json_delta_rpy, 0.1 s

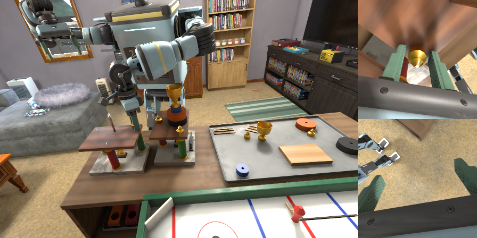R 361 -266 1200, 13 22 -97, 88 -47 1, 110. L 523 93 952, 0 0 -100, -76 -65 0, 37. Base. Camera 1020 423 1301, -82 -25 -52, -23 97 -10

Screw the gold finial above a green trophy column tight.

{"left": {"position": {"x": 0.5, "y": 0.1, "z": 0.0}, "rotation": {"roll": 0.0, "pitch": 0.0, "yaw": 4.0}}}
